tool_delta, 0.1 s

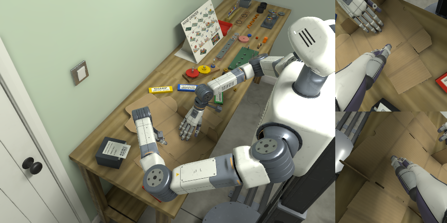R 182 1108 934, 24 93 28, -65 37 -67, 31, tips 55 104 74, 27 144 96, 4 155 100, -17 145 98, -40 123 85. L -70 1032 733, -31 91 -28, -65 -42 -63, 28, tips 55 -104 74, 26 -139 103, 4 -154 101, -18 -145 98, -39 -120 88. Base. Camera 1136, 1 73 68, 100 -2 0

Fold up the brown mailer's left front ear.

R499494520515503501485t500500500i500500500m494470524r499500500l500499500 L545539519497502500501t500500500i500495494m500501501r500500499l499498497 B500500500
